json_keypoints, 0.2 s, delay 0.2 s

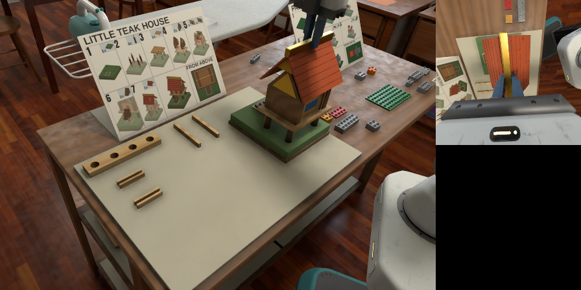R 435 -205 310, 0 1 -100, -91 43 1, 13. Base. Camera 346 620 651, 27 -71 -66, -92 -40 5
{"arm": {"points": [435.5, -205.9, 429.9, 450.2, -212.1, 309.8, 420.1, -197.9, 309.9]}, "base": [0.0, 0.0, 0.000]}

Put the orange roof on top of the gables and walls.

{"arm": {"points": [435.2, -205.7, 403.8, 444.0, -209.0, 283.8, 425.9, -200.5, 283.9]}}
